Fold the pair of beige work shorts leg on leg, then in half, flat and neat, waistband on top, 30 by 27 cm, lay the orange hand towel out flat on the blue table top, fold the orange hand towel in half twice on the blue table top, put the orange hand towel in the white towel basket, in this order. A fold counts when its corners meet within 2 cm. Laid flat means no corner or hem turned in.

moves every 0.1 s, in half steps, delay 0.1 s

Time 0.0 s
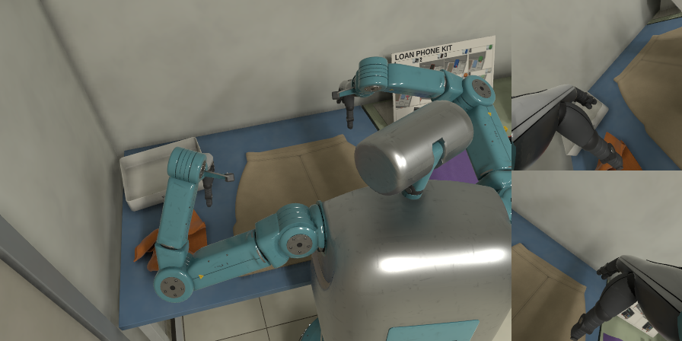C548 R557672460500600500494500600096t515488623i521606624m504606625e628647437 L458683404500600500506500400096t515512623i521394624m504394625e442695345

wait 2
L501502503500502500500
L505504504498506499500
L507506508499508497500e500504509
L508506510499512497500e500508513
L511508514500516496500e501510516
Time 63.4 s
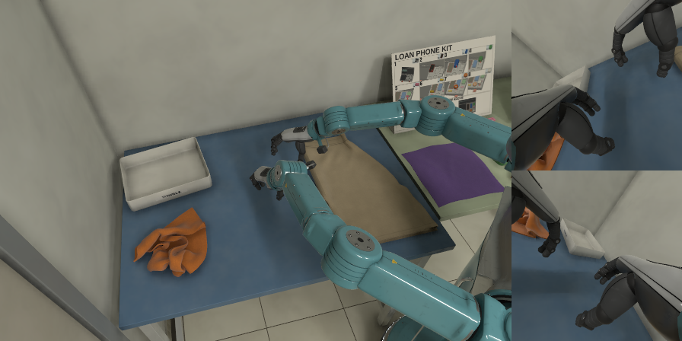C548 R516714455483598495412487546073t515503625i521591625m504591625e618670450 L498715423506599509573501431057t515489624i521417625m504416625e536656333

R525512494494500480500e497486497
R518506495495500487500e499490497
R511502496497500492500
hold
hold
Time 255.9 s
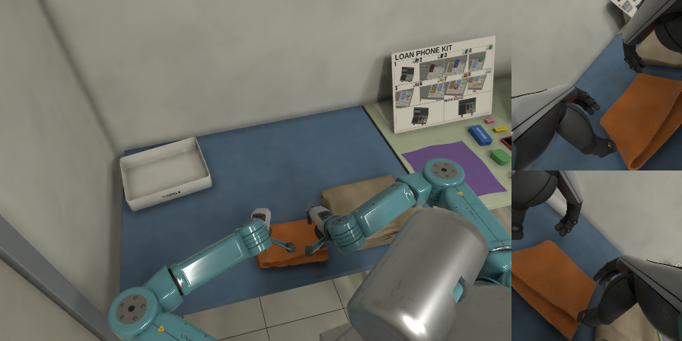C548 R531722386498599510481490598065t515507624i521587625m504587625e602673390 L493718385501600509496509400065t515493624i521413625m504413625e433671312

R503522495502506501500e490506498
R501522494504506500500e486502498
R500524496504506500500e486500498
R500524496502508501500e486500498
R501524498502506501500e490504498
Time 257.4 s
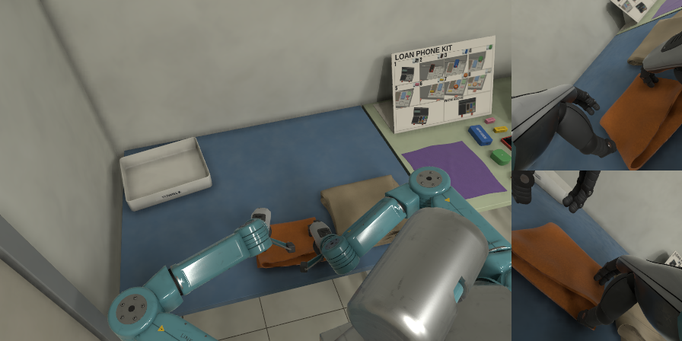C548 R531736385498599514489486598065t515507624i521587625m504587625e597679388 L493718385501600509496509400065t515493624i521413625m504413625e433671312

hold
hold
R502502501
R500504500
R500506500
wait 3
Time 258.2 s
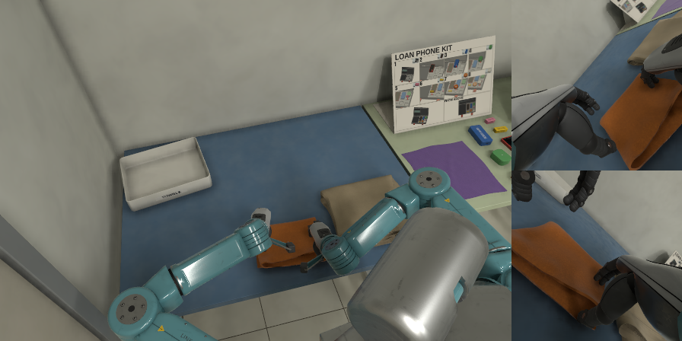C548 R531737385498599514489486598065t515507624i521587625m504587625e597679388 L493718385501600509496509400065t515493624i521413625m504413625e433671312

Ri500487500m500487500
hold
hold
hold
hold
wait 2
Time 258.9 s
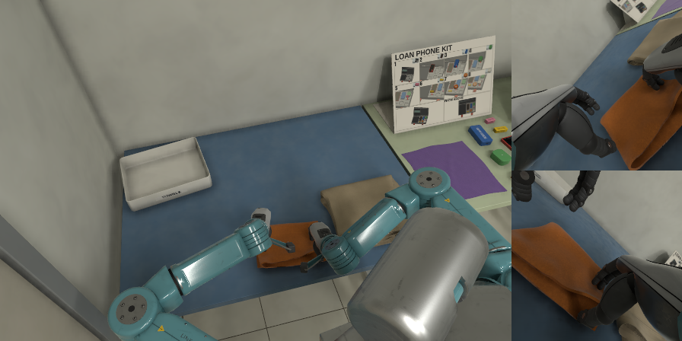C548 R531737385498599514489486598053t515507624i521575625m504575625e597679388 L493718385501600509496509400065t515493624i521413625m504413625e433671312

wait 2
Rt500501500i500513500m500513500
Ri500516500m500516500
Ri500516499m500516499
Rt499500500i500506499
Ri500498500
R500500500m499501500
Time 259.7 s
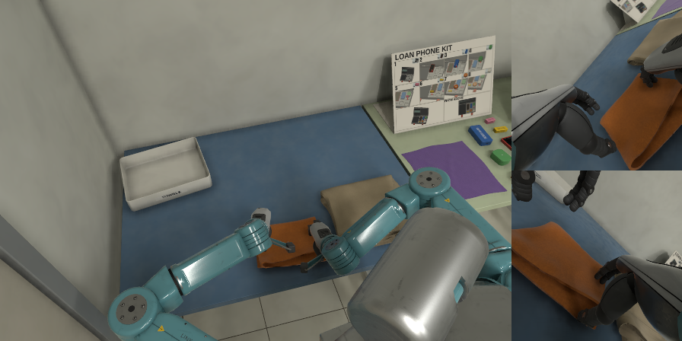C548 R531737385498599514489486598069t515508624i521591625m504592625e597679388 L493718385501600509496509400065t515493624i521413625m504413625e433671312

R500496500t500503500m500502500
R501490498t500508500i500496501m500498501
R501484498t501512500i500493501m500495501
R502478496t501512499i500492500m500494500
R501472494t500493500i500502499m500496500
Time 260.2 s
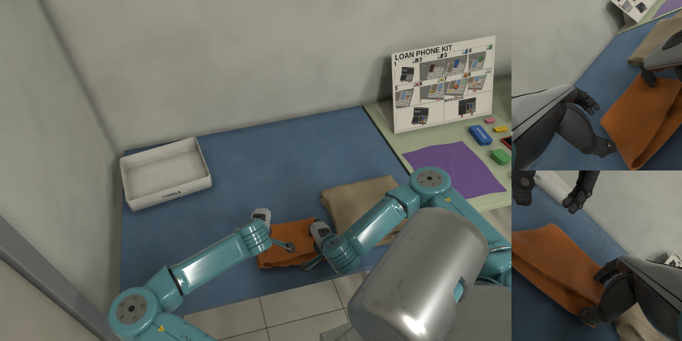C548 R531735385498599514489486598055t516516624i521583626m504590625e598678389 L493718385501600509496509400065t515493624i521413625m504413625e433671312

R501468494m500498500e497478503
R501466494i500505500
R501468494
R501474494e498478499
R502482496e498476499
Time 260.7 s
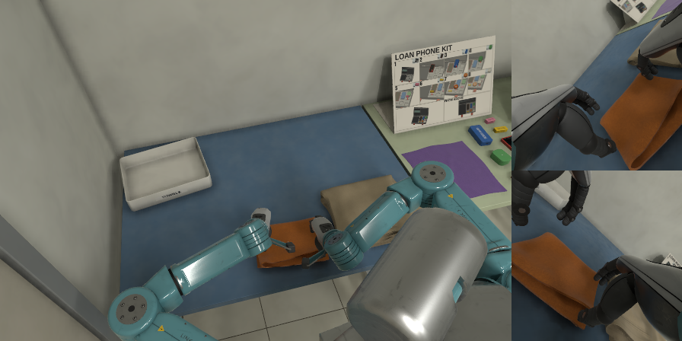C548 R531727383498599514489486598064t515508624i521587625m504587625e597674389 L493718385501600509496509400065t515493624i521413625m504413625e433671312

R501490498e498484499
hold
hold
hold
R499500497500498500500t500504500i500497500m500497500e497492501 L501502494t500496500i500503500m500503500
